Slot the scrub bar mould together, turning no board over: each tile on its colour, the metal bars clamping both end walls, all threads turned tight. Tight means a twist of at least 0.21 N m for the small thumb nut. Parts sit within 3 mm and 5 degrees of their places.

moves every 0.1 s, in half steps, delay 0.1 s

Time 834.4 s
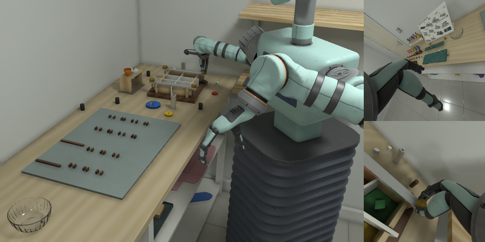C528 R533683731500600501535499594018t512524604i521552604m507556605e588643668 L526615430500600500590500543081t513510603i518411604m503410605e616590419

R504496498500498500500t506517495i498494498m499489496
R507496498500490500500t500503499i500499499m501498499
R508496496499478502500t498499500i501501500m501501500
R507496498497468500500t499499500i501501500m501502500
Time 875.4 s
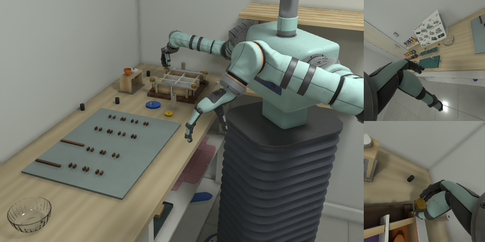C528 R483683746500600500454500589030t512518604i520560605m505560605e561642693 L519615452500600500591500542081t513510603i518411604m503410605e609590442

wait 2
R501498498500502500500t500505500i500496500m501495500
R501498498500508500500
R501496498500520500500t500505500i500496500m500495500
R501496498500536500500t501503499i500499500m500498499e478502498
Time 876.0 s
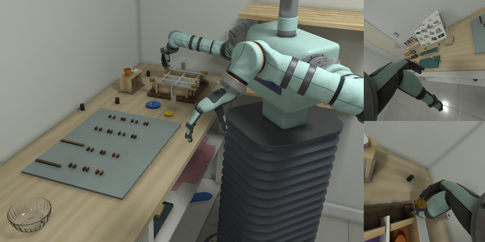C528 R483683746500600500461500592023t512522605i520558605m506558606e560643693 L519615453500600500591500542081t513510603i518411604m503410605e609590442

R501496498500564500500t502514496i499494498m499493497
R501496498500590500500t503524491i498489497m499488495
R501496498501602498500t504526489i498487496m499487494
R500494500501602498500t505526490i498486496m500486495
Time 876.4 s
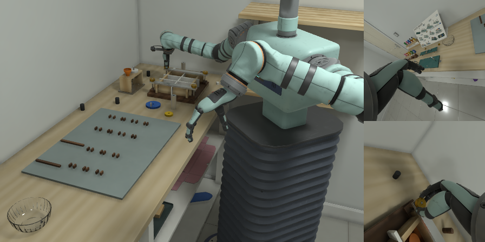C528 R483683746500600499521501598019t511525603i520557605m505556605e545645689 L519615452500600500591500542081t513510603i518411604m503410605e609590442

R500494500501594498500t505525490m500487495
R501494498501578498500t506523491i499488496
R503494497501546498500t507521492i499490497m499489496
Rt507517495i499492498m499491497
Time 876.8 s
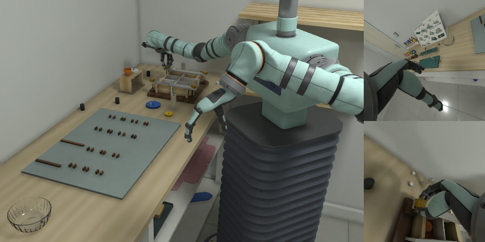C528 R483683746500600499569500572019t509525604i521556605m505556605e526641683 L518615453500600500591500542081t513510603i518411604m503410605e609590442

Rt507515495i498493498m499492497
Rt507513496i498494498 L504498498
Rt505509498i499495499m500494498
R504494498502490501500t501503500i500498500m500498500
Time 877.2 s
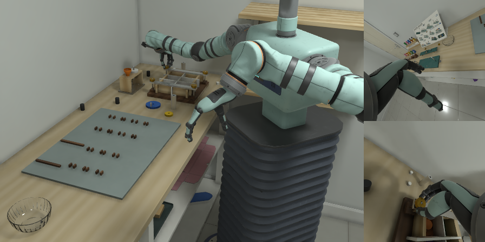C528 R483683746501600500570500572020t510524604i520557605m505557605e525641683 L519615453500600500591500542081t513510603i518411604m503410605e609590442

R504494498502478501500t499500500i501500500m500501500
R504496498500470500500t499499500i500501500m500501500
R504496498500462500500t499499500i500501500m500502500
R503496500499438502500t499498500i500502500m500503500e574510527
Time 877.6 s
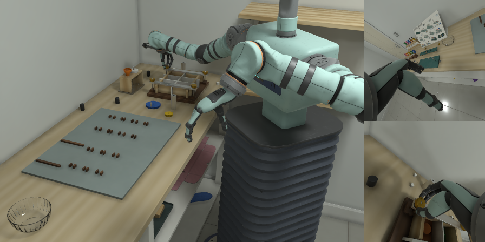C528 R483683746501600500555499583023t510523604i521558605m505558606e531644684 L519615453500600500591500542081t513510603i518411604m503410605e609590442

R502496501499414502500t500497500i500503500m500503500
R503496500500404500500
R504496498500408500500t501497500i499501500
R503496500499444502500t502498500i499499500
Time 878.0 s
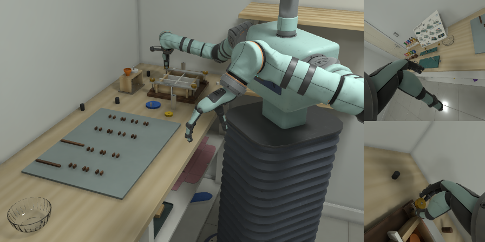C528 R483683746501600501487499599029t510520604i521561605m505561606e555644692 L519615453500600500591500542081t513510603i518411604m503410605e609590442

R502496501499482502500t502498500i499499500
hold
hold
Rt501502501i500497500m500497500
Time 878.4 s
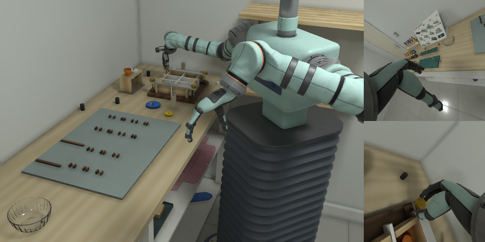C528 R483683746500600500479500598030t512518604i520560605m505561606e556643692 L519615452500600500591500542081t513510603i518411604m503410605e609590442

R501496498t501504501i500495500m500494500
Rt501505500i500494500
Rt501506500i500499500m500499500
Rt501502499i500498499m500498499
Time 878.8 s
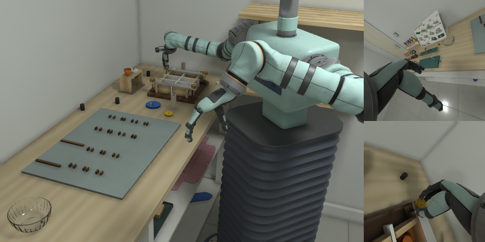C528 R483683746500600500479500598023t512522605i520557606m505558606e556643692 L519615453500600500591500542081t513510603i518411604m503410605e609590442

Rt501511497i499493498m500493497
Rt502521492i498488496m500488495
Rt503527489i498485495m500485494
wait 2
R500494500500514500500
R500494500500528500500
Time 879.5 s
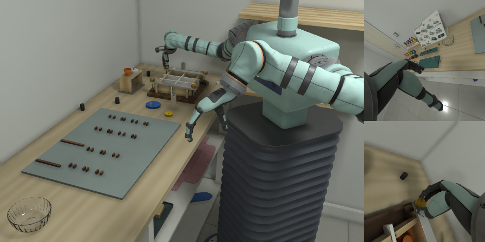C528 R483683746500600500483500599019t511524604i521556605m506556605e555644692 L519615453500600500591500542081t513510603i518411604m503410605e609590442

R500494500500534500500
R500494500500536500500
R500494500500536500500t508526490
R501494498500534500500
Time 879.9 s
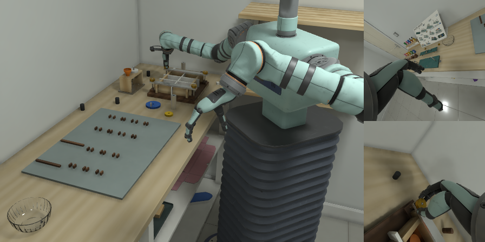C528 R483683746500600500506500600019t507524604i521554605m506557605e550645690 L519615453500600500591500542081t513510603i518411604m503410605e609590442

R503494500500530500500t510526489i497489496e469498493
R504494498502526501500m498484493
R504494498502516501500
R506496499500506500500
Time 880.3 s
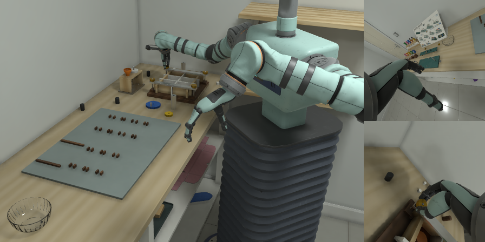C528 R482683747500600500527500596017t512526604i520553604m505558605e542645688 L518615453500600500591500542081t513510603i518411604m503410605e609590442

hold
hold
R507494498
R508494499500502500500t505524490
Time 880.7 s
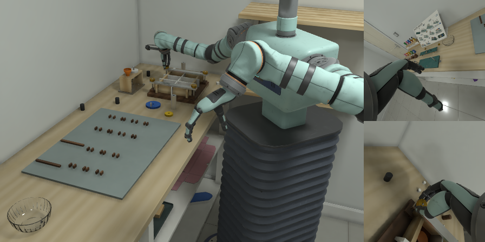C528 R482683747500600500528500596017t513526604i520554604m504557605e542645688 L518615453500600500591500542081t513510603i518411604m503410605e609590442

R508494499501504498500
R508494499501506498500
R508494499500508500500
R508494499500508500500
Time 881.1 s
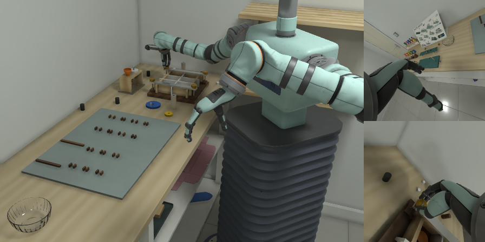C528 R482683747500600500531500595017t514525604i520553604m504557605e541645688 L518615453500600500591500542081t513510603i518411604m503410605e609590442

R508494499500508500500
R507494498500510500500t503524490
R507494498500510500500
R507494498500508500500
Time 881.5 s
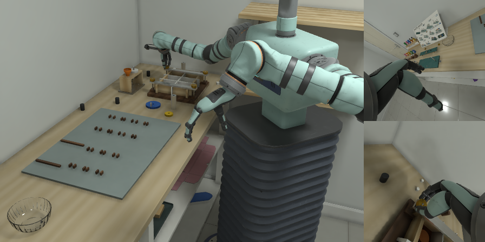C528 R482683747500600500537500593017t513526604i520553604m504557605e539645687 L518615453500600500591500542081t513510603i518411604m503410605e609590442

R507494498500508500500
R507494498500508500500
hold
hold
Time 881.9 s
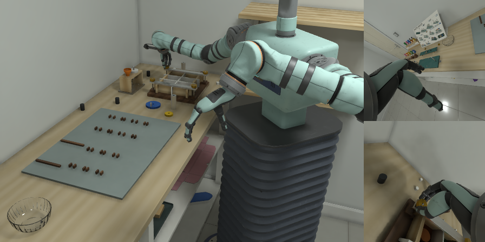C528 R482683747500600500541500591017t512526604i519553604m504557605e538645687 L518615453500600500591500542081t513510603i518411604m503410605e609590442

hold
hold
hold
R504494498500500500500
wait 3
R505494497500490500500t503515495i499494498m500490496
R508494496501478498500t500503500i500499500m500498500
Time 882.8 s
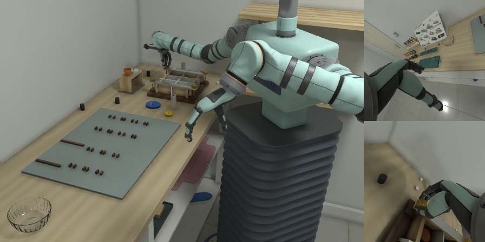C528 R482683747500600500540500592017t512526604i519553604m504558605e539645687 L518615453500600500591500542081t513510603i518411604m503410605e609590442

R508494496500470500500t500499500i500501500m500501500
R507496495498460499500t499499500i500501500m500501500
R505496497498434499500t499499499i500501499m500502499
R504496498500416500500t499498500i500501500m500502500
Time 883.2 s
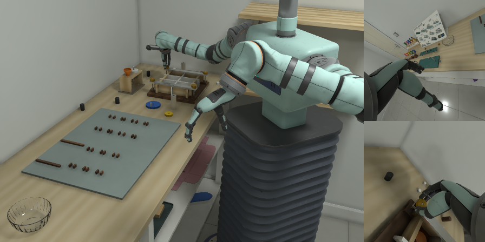C528 R483683746501600500513500599022t513523604i520557605m504560606e549645690 L519615453500600500591500542081t513510603i518411604m503410605e609590442

R504496498500440503500t499497500i499502500m500504500
Rt499497500m500503500
R501498498500494500500t499498500m499500500
Rm500498500
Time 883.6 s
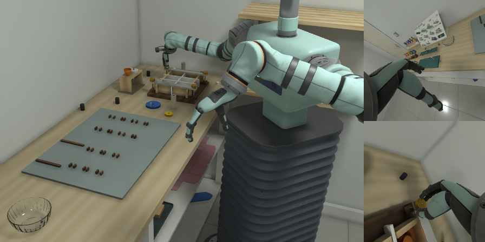C528 R483683746500600500479500598028t512520604i519559605m504563605e556644692 L519615453500600500591500542081t513510603i518411604m503410605e609590442

R500496500500500500500
Rt500499500i501500500
Rt501502501i501499501m501497500
Rt501504501i501496501m501495500
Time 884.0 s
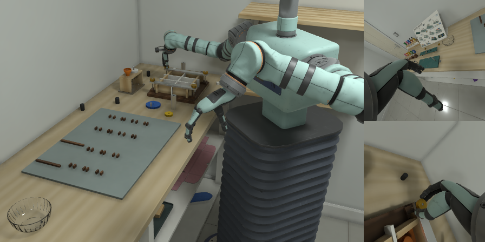C528 R483683746500600500478500598028t511519604i519559605m504561605e556643692 L519615453500600500591500542081t513510603i518411604m503410605e609590442

Rt501504500i500495500m501495500
Rt501506500i500494500m500499500
R503496497t501506499i500496499m500496499
Rt502516495i499492497m500492496
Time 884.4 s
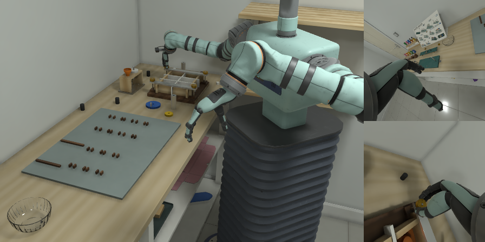C528 R483683746500600500478500598021t512523605i520555606m505559606e556643692 L519615453500600500591500542081t513510603i518411604m503410605e609590442

Rt502519493i498490496m500489495
Rt502520492i498489496m499488495
Rt502517494i499491497m499489496
Rt503520493i499490497m499488496
Rt503522491i498489496m500487495
Rt503525489i498488496m500485494
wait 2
Rt503518494i498492498m499488496
Rt503517494m499489496
hold
R504492498t503518494i498491497m499488496
Rt503521492i498490496m499487495
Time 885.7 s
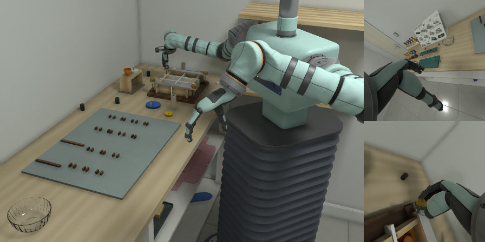C528 R483683746500600500478500598018t513525604i521554605m505558605e556644692 L519615453500600500591500542081t513510603i518411604m503410605e609590442

Rt503523491i498488496m499485495
Rt503525490m500485494
R504494498500502500500
R503494500500516500500i497488496
R501492498500528500500
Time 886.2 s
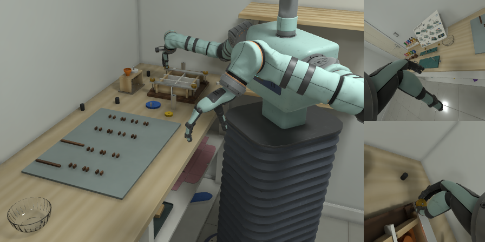C528 R483683746500600500480500598018t512525604i521553605m506558605e555644692 L519615453500600500591500542081t513510603i518411604m503410605e609590442

R503494500500534500500e471502494
R503494500500536500500
R506494499500536500500t507525490i498489496
R507494501500534500500
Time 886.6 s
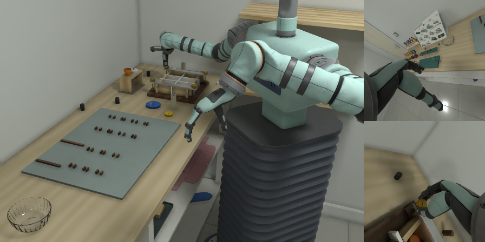C528 R482683746500600500502500600018t508525604i520552605m507559605e550644691 L518615453500600500591500542081t513510603i518411604m503410605e609590442

R507494501500532500500t510525490m497483493
R507494501500528500500
R506494499500516500500t511525489
hold
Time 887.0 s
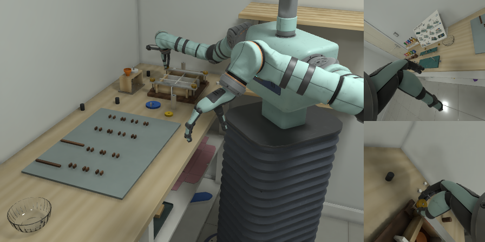C528 R482683747500600500526500596018t508525604i521552605m505559605e543645688 L518615453500600500591500542081t513510603i518411604m503410605e609590442

hold
R508494499500504500500
hold
R508492499500504500500t511526490m501484494
